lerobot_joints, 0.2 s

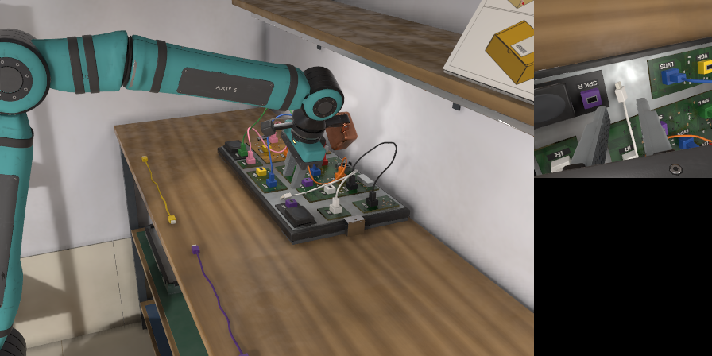R joints 25 10 95 21 82 -10, 699 -214 95, 6 36 -93, 31 88 36, 30. Base. Camera -136 -1011 616, 63 66 -41, 72 -69 -1
{"j1.pos": 25.2, "j2.pos": 9.7, "j3.pos": 94.5, "j4.pos": 20.9, "j5.pos": 82.3, "j6.pos": -10.4, "grip.pos": 27, "forward.pos": 0.0, "left.pos": 0.0, "turn_left.pos": 0.0}

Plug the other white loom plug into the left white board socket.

{"j1.pos": 26.1, "j2.pos": 10.8, "j3.pos": 94.2, "j4.pos": 24.3, "j5.pos": 82.5, "j6.pos": -12.5, "grip.pos": 27, "forward.pos": 0.0, "left.pos": 0.0, "turn_left.pos": 0.0}
